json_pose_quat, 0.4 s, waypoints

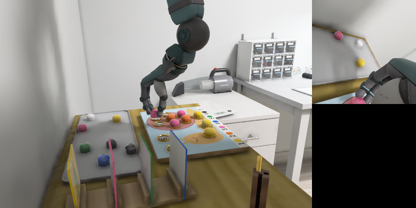R 378 -228 860, 2 -1 -100, 79 -62 2, 19, tips 16 28 124, 21 63 125, 4 62 126. Camera 323 413 1085, 7 -95 -30, -100 -7 -4
{"arm": {"position": [0.378, -0.228, 0.860], "rotation": [0.006, 0.899, 0.437, 0.005], "gripper": 0.019, "thumb": [0.016, 0.028, 0.124], "index": [0.021, 0.063, 0.125], "middle": [0.004, 0.062, 0.126]}}

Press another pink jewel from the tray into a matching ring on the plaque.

{"arm": {"position": [0.367, -0.231, 0.853], "rotation": [0.007, 0.904, 0.427, 0.005], "gripper": 0.004, "thumb": [0.015, 0.037, 0.122], "index": [0.021, 0.057, 0.124], "middle": [0.004, 0.056, 0.124]}}
